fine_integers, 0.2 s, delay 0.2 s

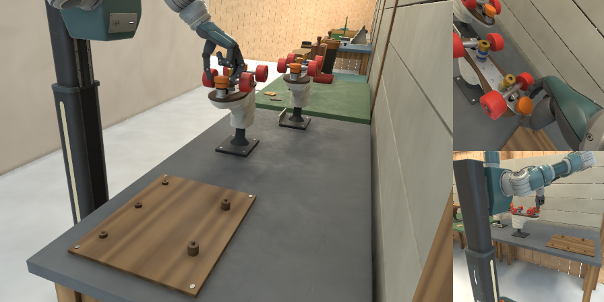R 479 -76 1025, 0 -1 -100, 92 38 0, 47, tips 15 16 125, 23 78 126, 6 78 126, -10 40 66, -22 39 59. Base. Camera 815 -921 1199, -32 86 -40, 93 36 5
47896,-7576,102453,17420,26065,-32,4687,1540,1588,12457,2330,7774,12580,614,7774,12580,-995,4036,6575,-2164,3940,5923,0,0,0

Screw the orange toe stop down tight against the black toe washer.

48079,-7550,102451,10091,29692,3,4690,1549,1574,12457,2326,7765,12581,613,7757,12577,-996,4041,6608,-2141,3944,5929,0,4,3
